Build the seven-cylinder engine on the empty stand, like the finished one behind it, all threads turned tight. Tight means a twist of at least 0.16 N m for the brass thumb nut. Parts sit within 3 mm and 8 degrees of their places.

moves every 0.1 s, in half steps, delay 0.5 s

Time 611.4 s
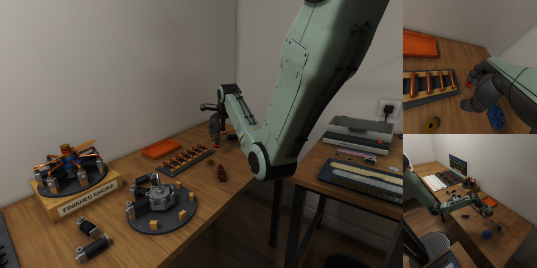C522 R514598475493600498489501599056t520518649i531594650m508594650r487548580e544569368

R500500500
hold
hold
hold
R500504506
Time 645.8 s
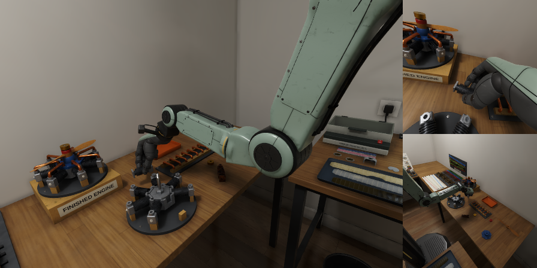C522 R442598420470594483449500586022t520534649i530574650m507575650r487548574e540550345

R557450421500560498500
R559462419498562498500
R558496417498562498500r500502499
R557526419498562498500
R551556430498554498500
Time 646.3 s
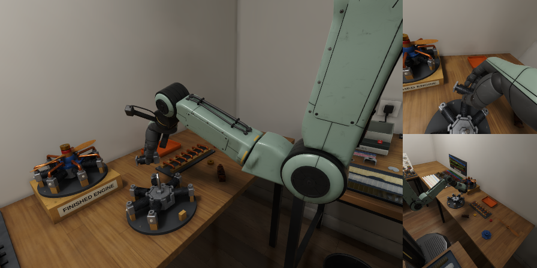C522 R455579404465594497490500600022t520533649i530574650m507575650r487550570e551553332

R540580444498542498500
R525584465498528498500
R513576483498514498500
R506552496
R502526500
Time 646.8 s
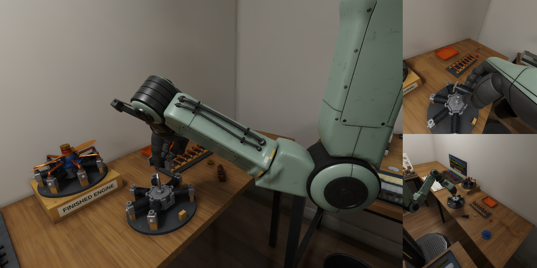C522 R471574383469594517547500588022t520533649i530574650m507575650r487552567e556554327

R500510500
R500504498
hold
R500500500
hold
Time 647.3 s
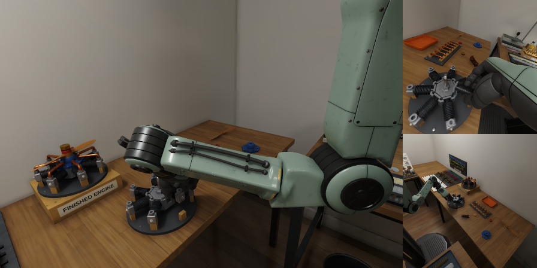C522 R477594375474594523566499575022t520533649i530574650m507575650r487552567e559554327

hold
R502504502500498502500
R502508502498496506500
R502510502
R502510500
R500514500
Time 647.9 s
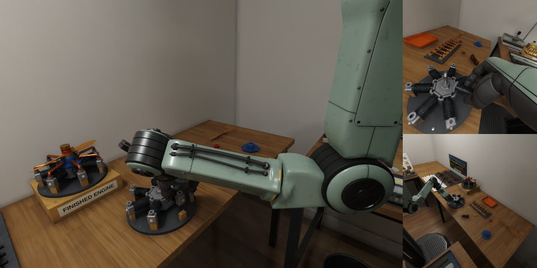C522 R477595375474594523566500575022t520533649i530574650m507575650r487552567e560554327

R500518500
R500522500
R500522498
R500518498
R500516500
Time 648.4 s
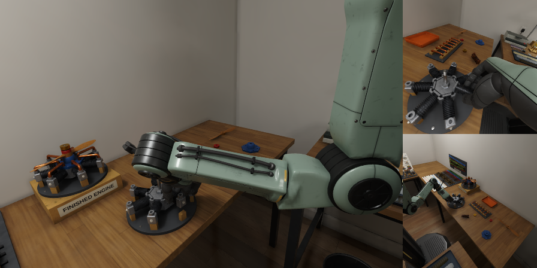C522 R478598375471593522565502576022t520533649i530574650m507575650r487552567e562554326

R500510500
R500504500
hold
hold
Rt500513497i499493498m500493498
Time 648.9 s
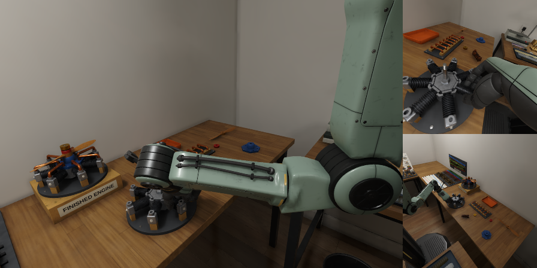C522 R478603375472593522565502576022t520533649i530574650m507575650r487552567e562554326

R500500500t500501500i500499500m500499500
Rt500499500i500501500m500501500
hold
Rt500500499i500501500m500501500
Ri500501500m500501500
Rt500496500i500506500m500505500r500500501
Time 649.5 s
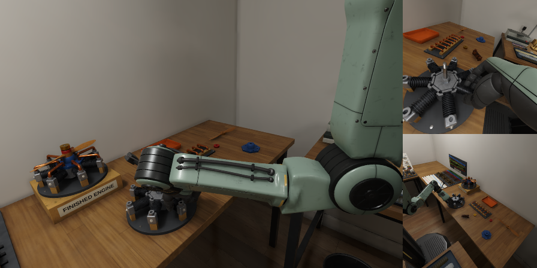C522 R478604375471593522565502576023t519533649i530574650m508575650r487552567e562554326

Rt500493500i500512499m500509499r500498505
Rt500495500i500509499m500507499r500499506
Rt500499500i500504500r500499506
Rt500501500i500501500m501502500r500499506
R500492500t500497500i500504500m501505500r500498505
R502478502t500493500i500507500m500508500r500498505
R509456512500498498500t500490500i500510500m500510500
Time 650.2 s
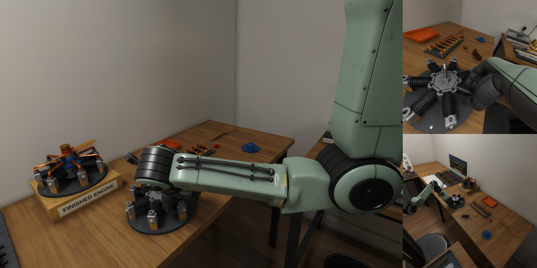C522 R478604375471593522565502576039t519526649i530584650m508583650r487551570e562554326

R519440527500496498500t500491500i500509500m500508500
R534450553498490496500
R551470574496486494500
R558486582496486494500
R558494582498488494500
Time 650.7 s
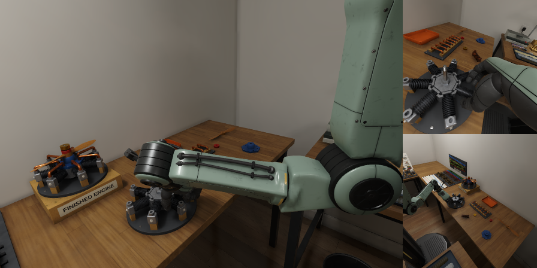C522 R478600375472593521564502576051t519521649i530591650m508592649r487548579e562554326

R556500580500488492500
R553500578500486492500
R555500578500486494500
R556500580500488494500
R558502582500488492500
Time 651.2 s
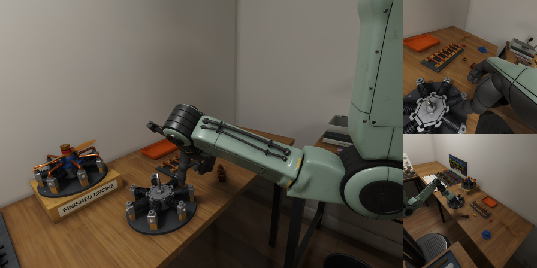C522 R490591393474595514556503583065t519514649i530598650m508598649r487548580e568553323

R558502584500486492500
R558500586500486492500
R560500589500486490500
R564500595500484490500
R571500603500484490500
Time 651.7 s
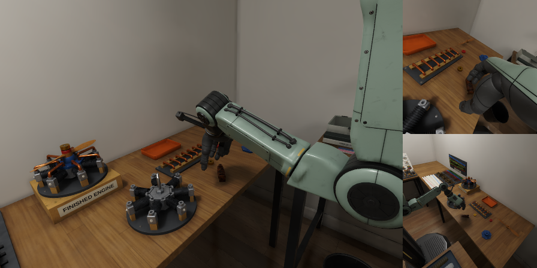C522 R505591414478597509544502590065t519514649i530598650m508598649r487548580e567553319

R575500609500482490500
R577500611499482488500
R577500611499482488500
R577502611499480488500
R575506607502482490500
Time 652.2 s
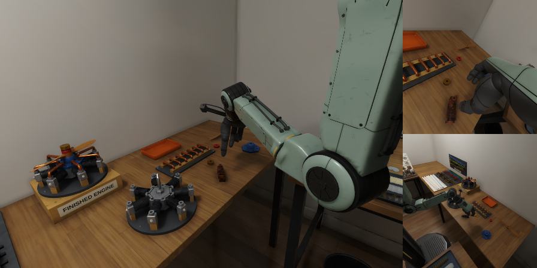C522 R523591439485599503530501595065t519514649i530598650m508598649r487548580e558554327

R566520597502484490500
R556538580502486492500
R538554556502492494500
R521558531502496496500
R507542512
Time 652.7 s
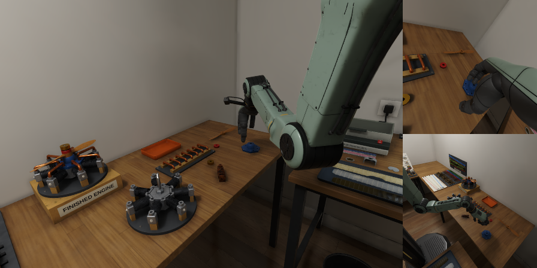C522 R544591469495600499512501599065t519514649i530598650m508598649r487548580e556550352

R500520504
R500508500
R500504500502500500500
hold
hold
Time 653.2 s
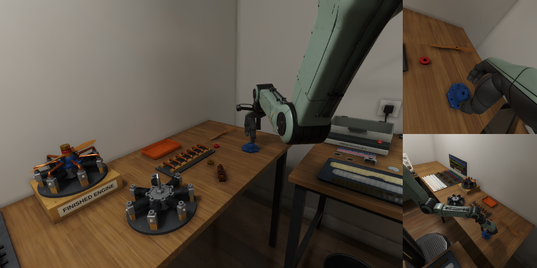C522 R556603485500600499503501600065t519514649i530598650m508598649r487548580e559545369

R500506500t500503500i500499500
R500514498t500506500i500496500m500496500
R500520498t500506500i500495500m500495500
R500524498t500505500i500495500
R498522500t500504500i500496500m500495500
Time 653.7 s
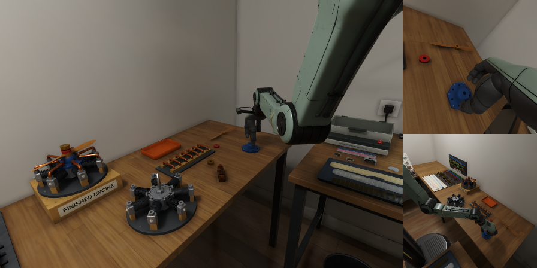C522 R556605485500600500503500600065t519514649i530598650m508598649r487548580e559545369

R498520500t500503500i500496500m500495500
R500514500t500503500i500496500
R500510500t500503500i500496500m500496500
Rt500504500i500496500m500496500
Ri500496500m500496500
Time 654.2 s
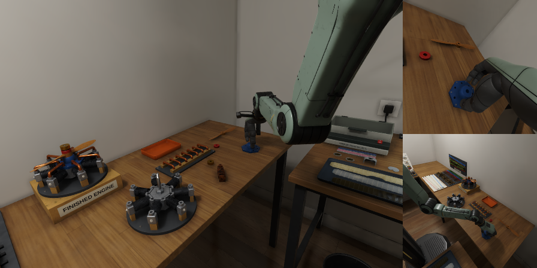C522 R556609485500600500503500600053t519521649i530593650m508593649r487548580e559545369

Rt500504500i500496500m500496500
Rt500504500i500496500m500496500
Rt500504500i500496500m500496500
Rt500505500i500496500m500496500
Rt500505500i500496500m500499500
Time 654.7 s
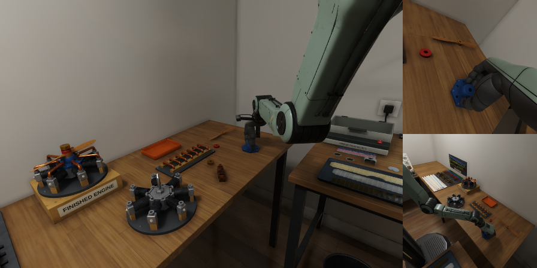C522 R556612485500600500503500600043t519525649i530587650m508586649r487548580e559544369

Rt500501500i500501500
Rt501509498i500497499m500496499r500500498
R500494500t501519495i499492498m500491497r500500496
R500480498t502525493i499488497m499487496
R492448492500498500500r500500496
R481420481500496500500t502524493i499487497m499487495r500500497
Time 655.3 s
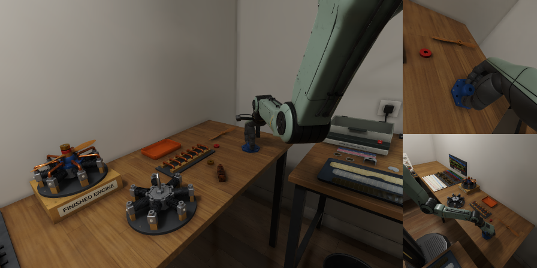C522 R556612485500600500503500600033t520529649i530581650m508581650r487548580e559544369

R466408463500492500500r500500497
R450408448500490500500t502525493i498488497r500501497
R435410435498488500500
R422412419498484500500r500501497
R414424410498482500500
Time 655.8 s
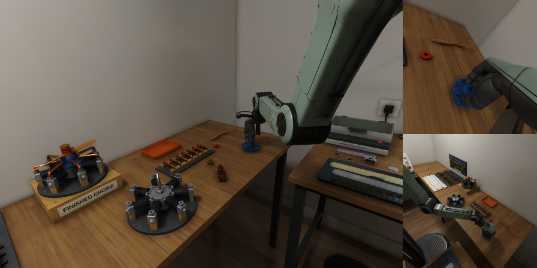C522 R555607484500600500502500600030t520531648i531580650m508580650r487548576e559545368

R408448404498480500500m500488496r500501497
R406474400498480500500
R403492398496480502500
R404498400496480502500r500502499
R404500400498480502500
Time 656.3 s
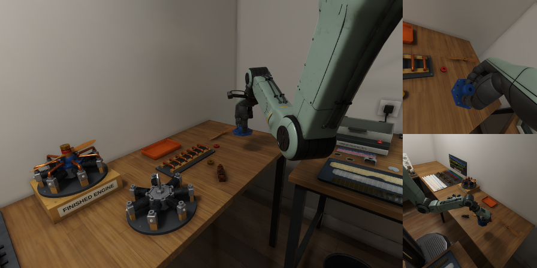C522 R540582469500600501492499600029t520531649i530579650m508580649r487549571e555549356

R404502400498480502500
R406502400498480500500
R403500398498480500500
R403500398498480502500
R404500400496480502500
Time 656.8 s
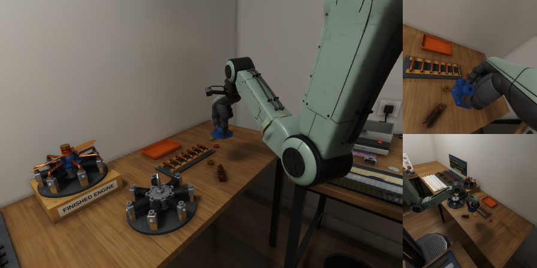C522 R515574442501600501474499597029t520531649i530579650m508580650r487551568e554553340

R404502400496480502500
R410502406498482502500
R420502413498482502500
R435502431498486500500
R456508456498490500500
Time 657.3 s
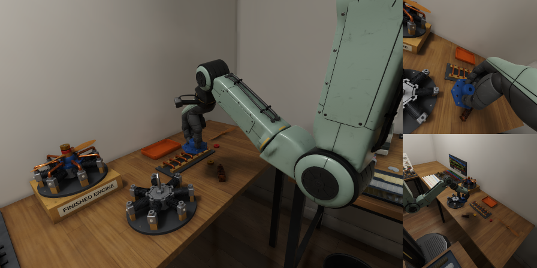C522 R488574414501600501457499590029t520531649i530579650m508580650r487552567e556554329

R475514475
R490516490
R498512498
hold
R500502500
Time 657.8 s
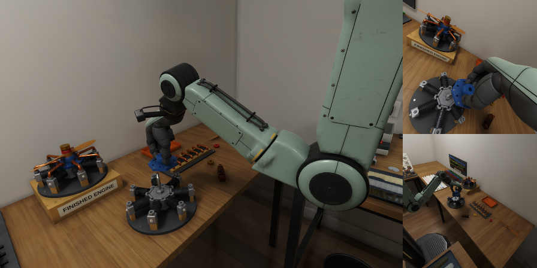C522 R466575390501600501444500583029t520531649i530579650m508580650r487552567e554553329

hold
hold
hold
R502500498500498502500
R504500496498496502500
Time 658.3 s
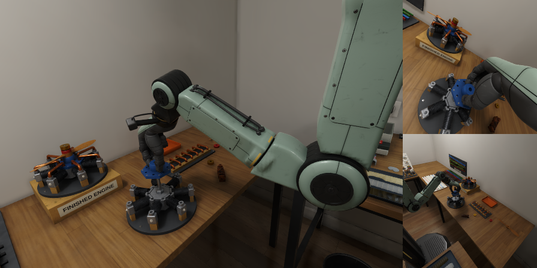C522 R463578387500600500442500581029t520531649i530579650m508580650r487552567e554553329

R504502496
R500506498
R500510500
R500512500
R500516500
R500524500
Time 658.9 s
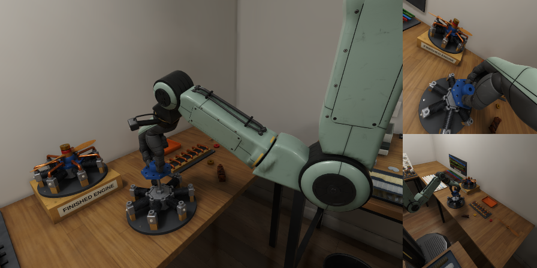C522 R463578387499600499440500580029t520531649i530579650m508580650r487552567e555554328

R500532500
R500540500
R500542500
R500538500
R500526500
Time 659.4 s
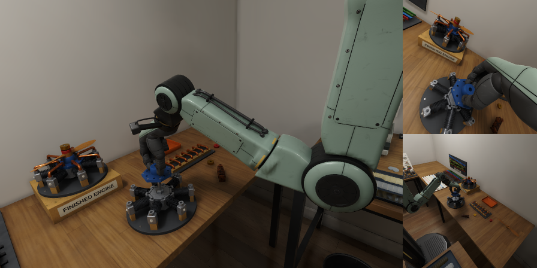C522 R463581387500600499440500580029t520531649i530579650m508580650r487552567e556554328

R502518500
R500512500
R500512500
R500510500
R500510500
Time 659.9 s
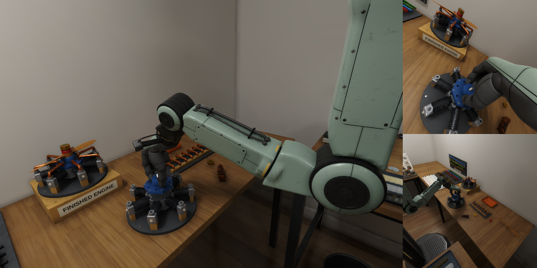C522 R463591387500600499440501580029t520531649i530579650m508580650r487552567e559554326

R500508500
R500508500
hold
hold
Rt501519495i499491498m500491497
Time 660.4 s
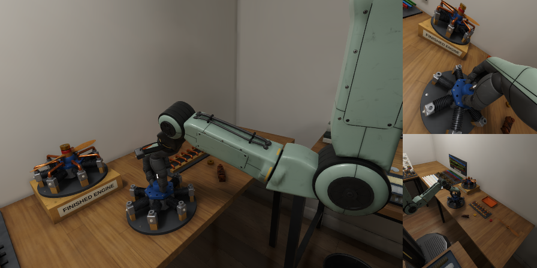C522 R463595387499600499440500580029t520531649i530580650m508580650r487552567e560554326

R500500500t500506499i500497499m500497499
Rt500499500i500501500m500501500
hold
Ri500501500m500501500
Rt500499500i500501500
Rt500497500i500503500m500503500
Rt500494500i500507500m500507500r500498503
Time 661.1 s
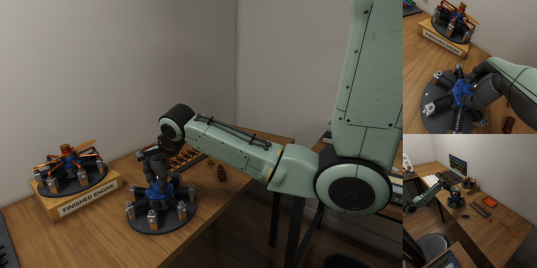C522 R463597387499600499440500580032t520530649i531580650m508581650r487552567e560554326

Rt500493500m500508500r500497507
Rt500493500m500505500r500497508
Rt500498500r500498507
R500490500t500501500m500501500r500499505
R502480502
R505468514500504500500r500500502
R509464532500512500500t500501500m500499500
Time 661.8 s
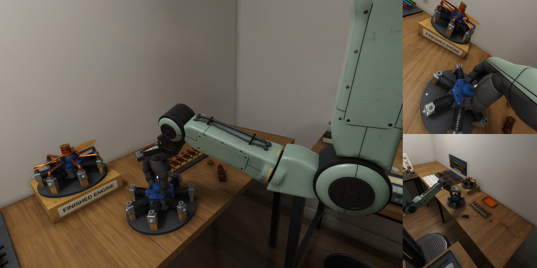C522 R463597387499600499440500580046t519523649i531588650m508589650r487549572e560554326

R520476557500524500500
R530490585500534500500
R535498607500542500500
R541500618502548498500
R543500622502550498500
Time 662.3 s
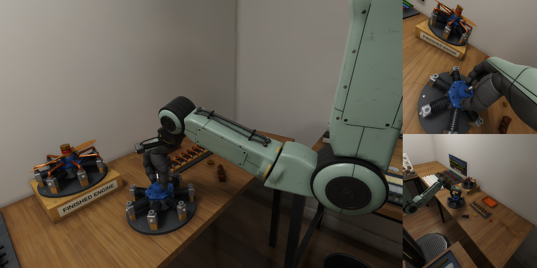C522 R464591389499600499442500582048t520523649i531589650m508590650r487548579e559554326

R543500624502550500500
R544500626502550498500
R544500626502550498500
R541500624502552498500
R541500624502552498500
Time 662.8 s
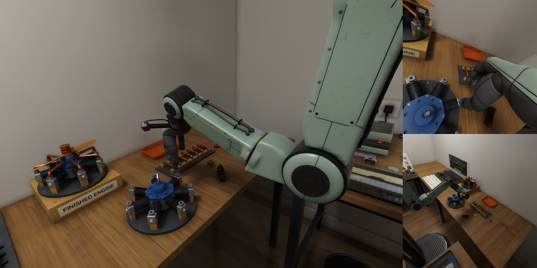C522 R473589416499600499476501597047t520523649i531589650m508589650r487548579e551553333

R539498618502548498500
R539498610502544500500
R534506597502540500500
R527516579502532498500
R523522567502526498500
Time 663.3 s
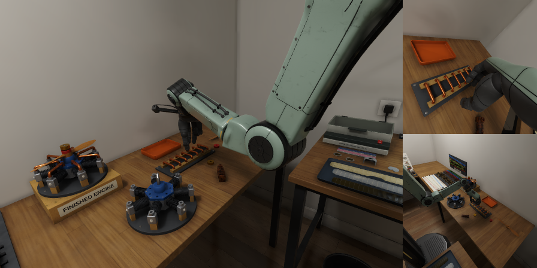C522 R485589450499600499524501597047t520523649i531589650m508589650r487548579e537548352

R516536553502522500500
R512550538502516500500
R507544520502508500500
R500526506
R498512498
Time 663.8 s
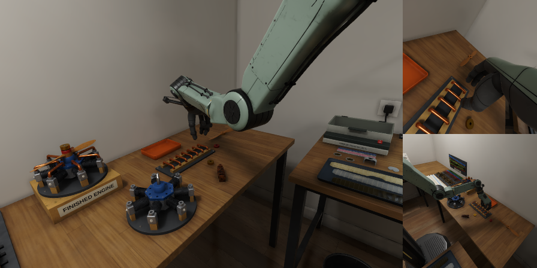C522 R495592477500600499558501582047t520523649i531589650m508589650r487548579e527536375

R498504498
hold
R500502500
hold
hold
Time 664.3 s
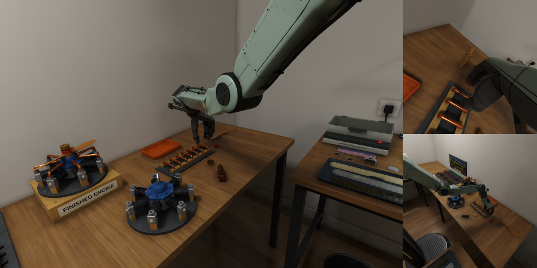C522 R497601484499600500566501575047t520523649i531589650m508589650r487548579e523527386

R500504498t500501500i500499500m500499500
R500510500500502498500t500505500i500496500m500496500
R500516500i500495500m500495500
R500516500t500505500i500495500m500495500
R500518500t500504500i500495500m500495500
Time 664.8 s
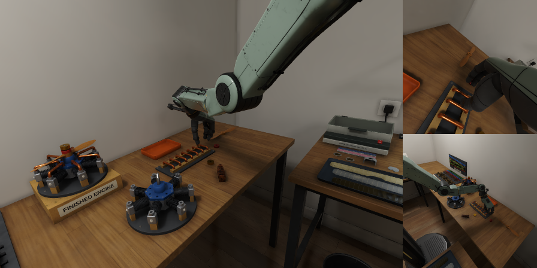C522 R497602484499600500566500575047t520523649i531589650m508589650r487548579e523527386

R500516500t500504500i500495500m500495500
R500514500t500504500i500495500m500495500
R500514500t500505500i500495500m500495500
R500510500t500505500i500495500m500495500
R500506500t499505500i500495500m500495500
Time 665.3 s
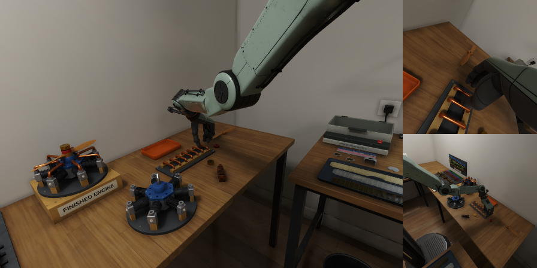C522 R497605484500600500566500575036t520528649i531583650m508583650r487548579e523526387

Rt499505500i500495500m500495500
Rt500505500i500495500m500495500
Rt500505500i500495500m500495500
Rt500505500i500494500m500495500
Rt500505500i500494500m500495500
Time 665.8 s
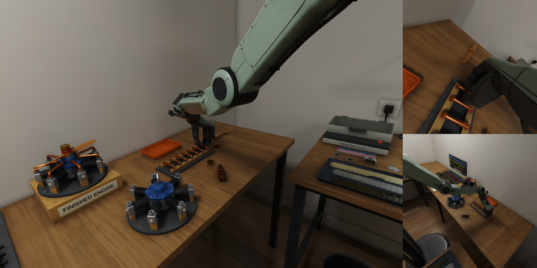C522 R497609484500600500566500575021t520535649i531575650m508575650r487548579e522524388

Rt500501500i500494500m500495500
Rt500506498i499498499m500498499
Rt501514495i498495497m500496497r500501497
Rt502522492i498493496m499493495r500500496
Rt502521492i498491496m499491495
